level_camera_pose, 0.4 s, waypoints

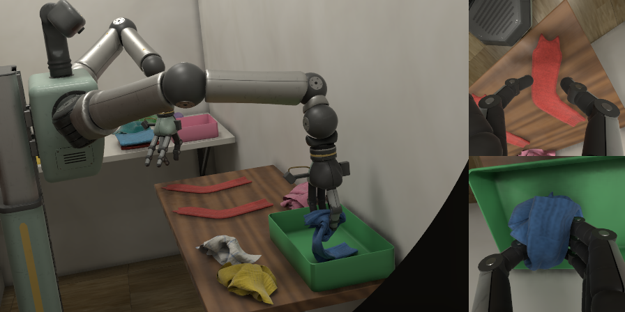R 167 569 1380, 3 100 -6, -23 7 97, 25, tips 0 -21 144, 23 18 147, 0 21 147, -23 19 146. L -267 577 2063, 0 100 0, 48 0 88, 36, tips 0 28 145, 23 -102 129, 0 -26 147, -23 -103 129. Base. Camera 686, -3 27 96, 100 9 0
R542642595503600494477507597025t500500500i500500500m500500500r500500500 L433644766500600500548500588036t500500500i500500500m500500500r500500500 B500500500

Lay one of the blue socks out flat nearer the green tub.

R544646589504599489477512597025i500501500 L433644766500600499548500588036r500500501
